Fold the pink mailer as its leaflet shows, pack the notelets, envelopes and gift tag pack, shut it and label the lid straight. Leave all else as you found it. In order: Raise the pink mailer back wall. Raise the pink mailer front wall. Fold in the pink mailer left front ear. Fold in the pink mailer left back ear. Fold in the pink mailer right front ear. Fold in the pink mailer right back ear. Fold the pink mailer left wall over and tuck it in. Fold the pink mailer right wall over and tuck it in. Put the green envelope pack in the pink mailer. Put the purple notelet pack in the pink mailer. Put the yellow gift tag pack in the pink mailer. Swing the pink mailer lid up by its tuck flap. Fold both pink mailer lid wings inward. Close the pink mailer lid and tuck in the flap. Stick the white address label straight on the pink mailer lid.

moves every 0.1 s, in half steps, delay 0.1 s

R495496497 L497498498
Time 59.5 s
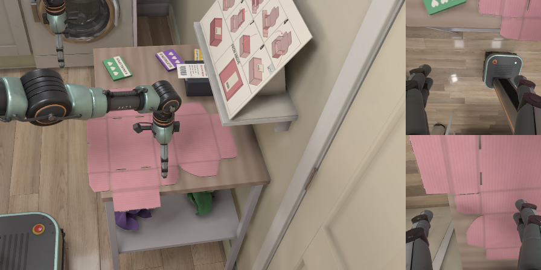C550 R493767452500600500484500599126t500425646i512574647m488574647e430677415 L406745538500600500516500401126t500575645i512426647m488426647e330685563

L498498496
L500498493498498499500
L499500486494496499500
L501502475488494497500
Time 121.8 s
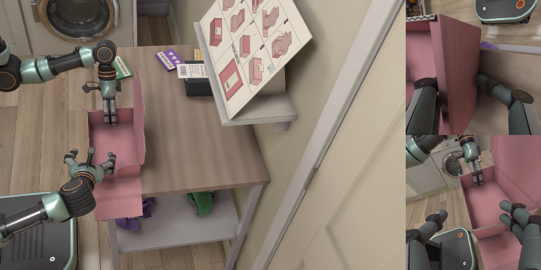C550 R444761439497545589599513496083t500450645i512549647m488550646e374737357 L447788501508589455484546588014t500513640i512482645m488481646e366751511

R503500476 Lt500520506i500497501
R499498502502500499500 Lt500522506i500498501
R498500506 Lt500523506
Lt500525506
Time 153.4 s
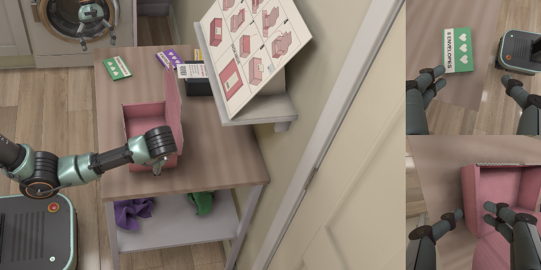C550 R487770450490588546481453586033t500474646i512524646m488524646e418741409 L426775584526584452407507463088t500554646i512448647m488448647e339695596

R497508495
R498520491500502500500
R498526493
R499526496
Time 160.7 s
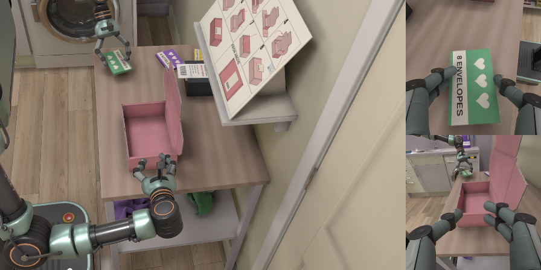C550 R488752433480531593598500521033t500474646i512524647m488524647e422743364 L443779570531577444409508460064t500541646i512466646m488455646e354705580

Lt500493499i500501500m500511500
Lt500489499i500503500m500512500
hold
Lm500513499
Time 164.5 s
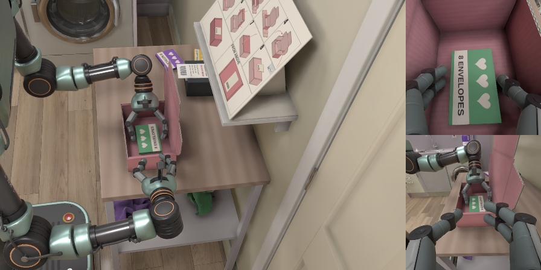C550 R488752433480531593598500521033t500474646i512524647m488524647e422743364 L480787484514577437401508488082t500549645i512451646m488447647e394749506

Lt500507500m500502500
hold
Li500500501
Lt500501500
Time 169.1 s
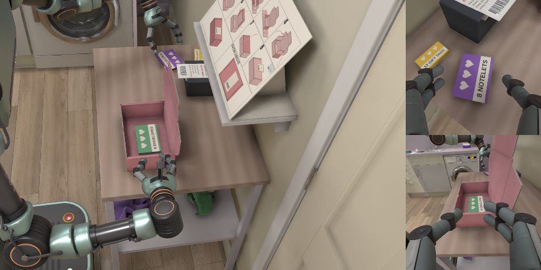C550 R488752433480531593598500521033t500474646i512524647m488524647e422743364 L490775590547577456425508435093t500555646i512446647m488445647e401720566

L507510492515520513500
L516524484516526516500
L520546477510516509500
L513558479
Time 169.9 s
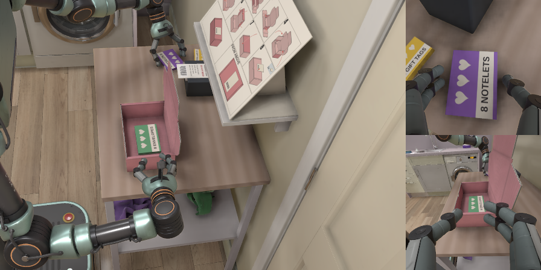C550 R488752433480531593598500521033t500474646i512524647m488524647e422743364 L494787587535584458417508445092t500555646i512447647m488446647e416716561

Lt500498500i500499500m500499500
Lt500495500i500500499m500501500
Lt500490500i500503500m500504500
Lt500488500i500506500m500506500
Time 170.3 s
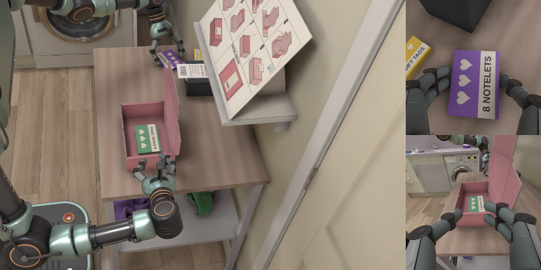C550 R488752433480531593598500521033t500474646i512524647m488524647e422743364 L494787586535584458417507445081t500551645i512453647m488453647e416715560

Lt500488500i500506500m500508500
Lt500489500i500506500m500508500
Lt500489500
Li500504499m500509499
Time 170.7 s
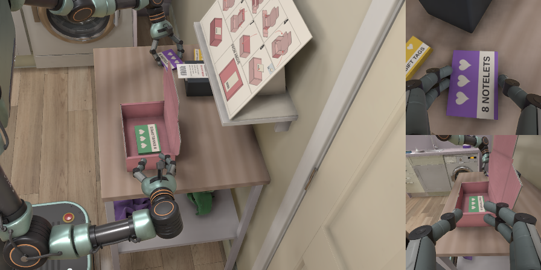C550 R488752433480531593598500521033t500474646i512524647m488524647e422743364 L494788586535584459417507445072t500547645i512460647m488455647e416716560

Lt500488499
Li500503499m500509499
Li500502500
L499498502t500488499m500510499
L499480502501502498500
L499460502498502499500
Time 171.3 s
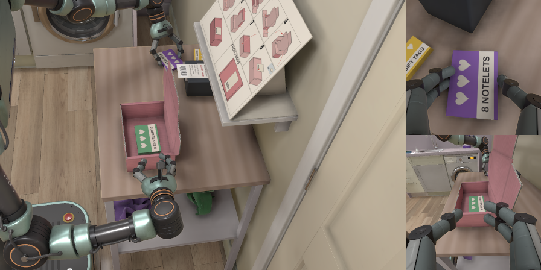C550 R488752433480531593598500521033t500474646i512524647m488524647e422743364 L494788586535584459417507445069t500545645i512464646m488455646e415716560

L498446499
L495454496t500492500m500510500
L495476496t500493500
Lt500494500i500499500m500510500
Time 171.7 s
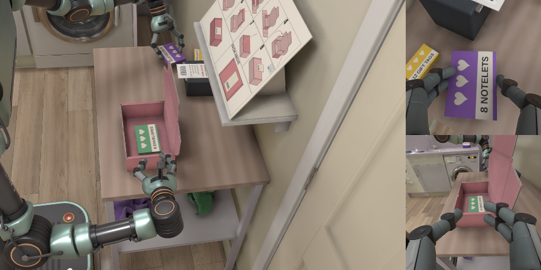C550 R488752433480531593598500521033t500474646i512524647m488524647e422743364 L494780587534584458416507446068t500544645i512464646m488454646e412718562

Lm500510500
Lm500512500
L477484499500508500500t500492499i500501500m500513499
L435460500500524500500
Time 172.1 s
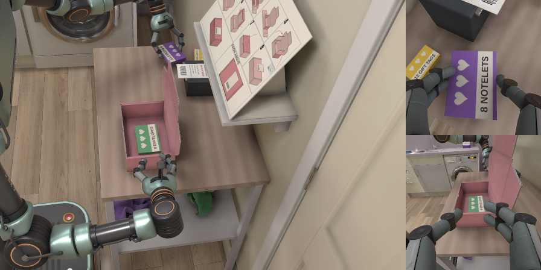C550 R488752433480531593598500521033t500474646i512524647m488524647e422743364 L494779587534584458416507446068t500544645i512464646m488454646e412718562

L401446494501534498500t500491499i500502500m500513499
L391450472501536498500t500491500m500511500
L402464439500530500500t500492500
L427476406497522501500i500499500m500510500
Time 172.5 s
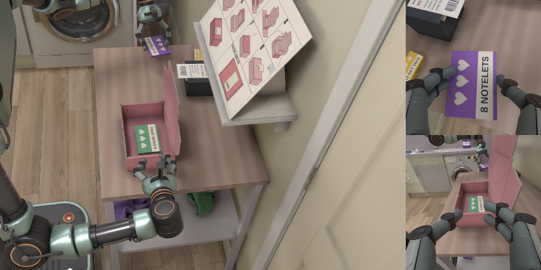C550 R488752433480531593598500521033t500474646i512524647m488524647e422743364 L477770585526584453407508464067t500544645i512465646m488454646e395721568

L451486382497514501500t500493500
L469490373497510501500t500494500
L478492371498508499500t500493499m500513499
L486492372498508499500t500492499i500501500m500514499
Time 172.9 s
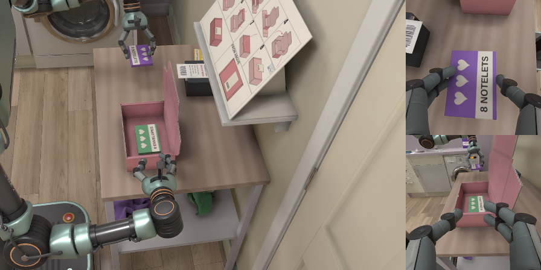C550 R488752433480531593598500521033t500474646i512524647m488524647e422743364 L465767562519584450403507475068t500544646i512465646m488454647e378725569

L495494370498508499500t500491499
L508496368498508499500m500513499
L518498371500508500500m500511500
L525498374500510500500t500492500
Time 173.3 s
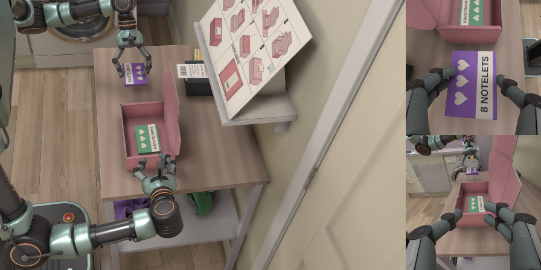C550 R488752433480531593598500521033t500474646i512524647m488524647e422743364 L464766536517584448402508481067t500544645i512465646m488454646e377736557

L529500375500510500500t500493500i500499500m500510500
L532504374498510499500
L533506376500508500500m500513499
L537512375t500492499i500501500m500514499
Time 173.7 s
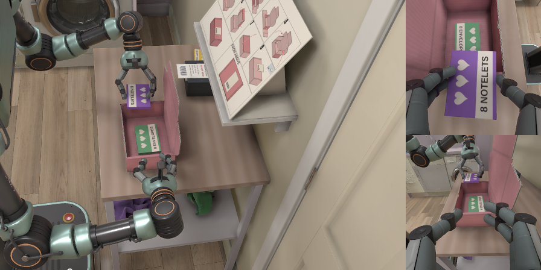C550 R488752433480531593598500521033t500474646i512524647m488524647e422743364 L470767510513584447401508487068t500544646i512465646m488454647e389748529

L535530396500502500500t500491499
L527564427
L514580462m500511499
L504566489t500492499
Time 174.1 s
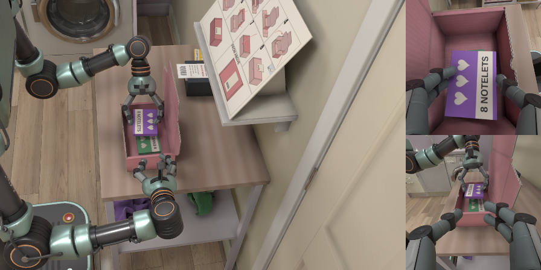C550 R488752433480531593598500521033t500474646i512524647m488524647e422743364 L478774488511584447401507490067t500544645i512465646m488454646e396748502

L500542500t500496500m500506500
L497518503t500499500m500501500
Lt500502500i500498500m500499500
Lt500503500i500497500m500498500
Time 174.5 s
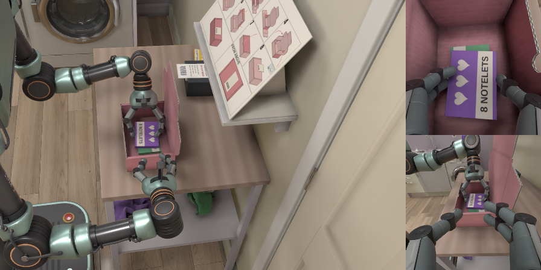C550 R488752433480531593598500521033t500474646i512524647m488524647e422743364 L478784486512584447401508490068t500544645i512465646m488453646e395749501

Lt500504500i500495500m500497500
Lt500507500i500488500m500494500
Li500481501m500492500
Li500480500m500496500
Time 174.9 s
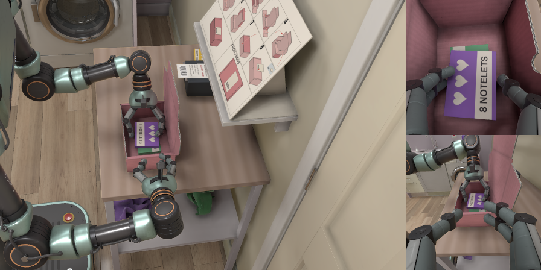C550 R488752433480531593598500521033t500474646i512524647m488524647e422743364 L478784486512584447401508490076t500548645i512462646m488449646e394749501

Lt500503500i500490500m500501500
Li500499500m500504500
Lt500501500i500503500
Li500503500
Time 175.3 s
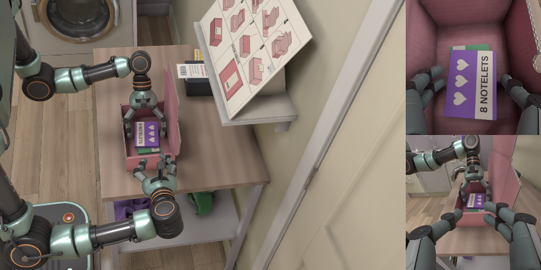C550 R488752433480531593598500521033t500474646i512524647m488524647e422743364 L478785486512584447401507490090t500553646i512445646m488447646e394749501

Li500502500
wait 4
R497498503 L499498502
hold
Lt500499500
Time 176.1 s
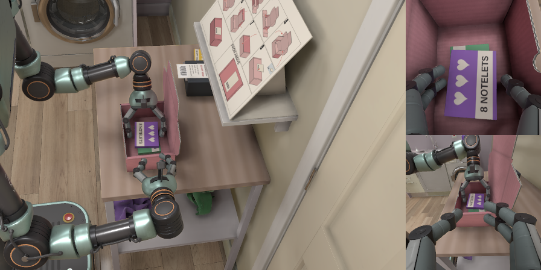C550 R488752433480531593598500521033t500474646i512524647m488524647e422743364 L478784486512584447401507490088t500553646i512448646m488448646e394749501

hold
hold
L490448520
L480402544t500504500i500497500m500497500
L468408580498496499500
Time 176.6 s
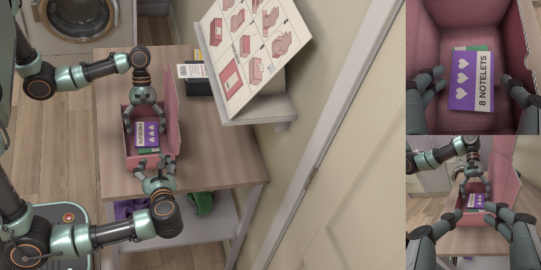C550 R488752433480531593598500521033t500474646i512524647m488524647e422743364 L477777489512584447401508490087t500552645i512448646m488448646e395749502

L459448609494492500500t500503500
L456472625490486499500
R497496503 L459484621487480496500
L462490620487476496500
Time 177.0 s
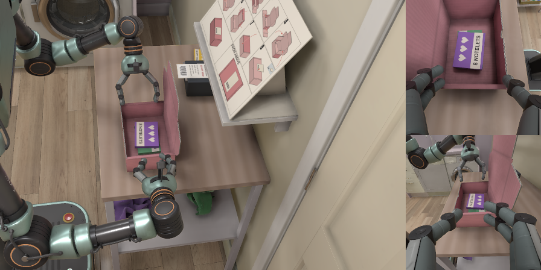C550 R488752434480531593598500521033t500474646i512524647m488524647e422743364 L470767511517581445402508482093t500556646i512445646m488446647e388748528

L466494621489472496500
L470496627490466497500
L479500634494458498500
L488502637498452499500
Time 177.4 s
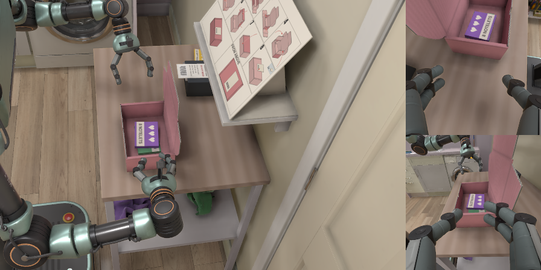C550 R488752434480531593598500521033t500474646i512524647m488524647e422743364 L464766537531577444409508460093t500556646i512445646m488446646e369733561

L500502639501448498500
L512504636501444498500
L522506635501438498500
L537508623500436500500
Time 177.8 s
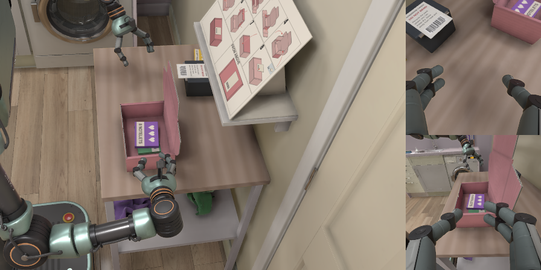C550 R488752434480531593598500521033t500474646i512524647m488524647e422743364 L465767566550576459430508429093t500556646i512445646m488446646e358710578

L557510612502432501500
L580514591502436501500
L605518559503444499500
L625520535503454499500
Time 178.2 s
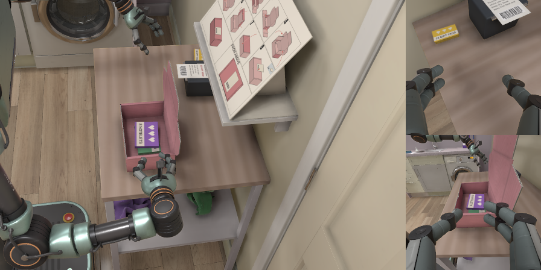C550 R488752434480531593598500521033t500474646i512524647m488524647e422743364 L479770589563577485469507405093t500556646i512445646m488446646e364716575

L637518525502464501500
L634512520502474501500
L625508515502484501500
L612504510502490501500
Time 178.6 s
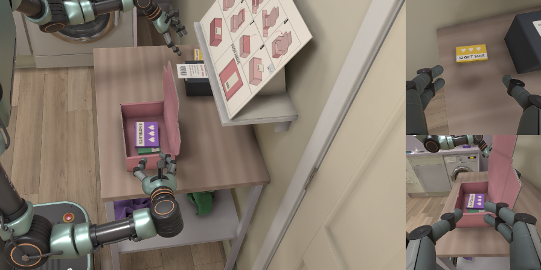C550 R488752434480531593598500521033t500474646i512524647m488524647e422743364 L506774596564576500492507401093t500556646i512445646m488446646e393730561

L571498501502494501500
hold
hold
L499494496
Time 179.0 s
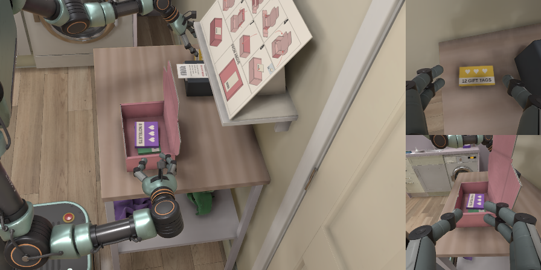C550 R488752434480531593598500521033t500474646i512524647m488524647e422743364 L518775597564577503496508400093t500556646i512445646m488446646e411725555

L504500495m500499500
L514522494
L525546493500502500500t500501500
L528558492
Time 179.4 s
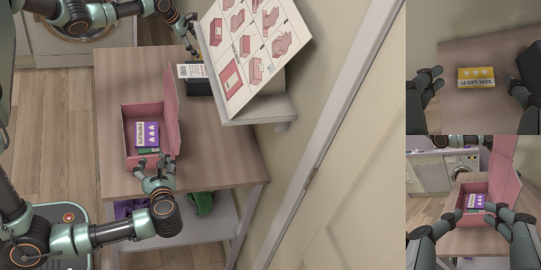C550 R488752434480531593598500521033t500474646i512524647m488524647e422743364 L520778596564577503495508400093t500556646i512445646m488445647e413724554

L516552495503500499500
L501538496505498497500
L494520498
hold
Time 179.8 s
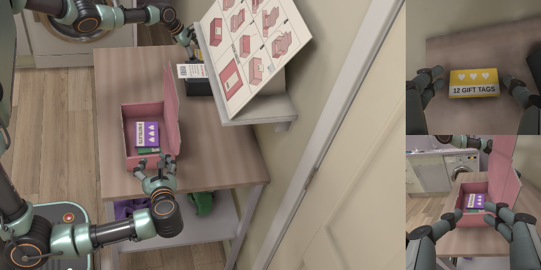C550 R488752434480531593598500521033t500474646i512524647m488524647e422743364 L524787596565576504495509401095t500557645i512445646m488445647e422719551

hold
Lt500493500i500507500m500506500
Lt500487500i500513500m500512500
Lm500512500
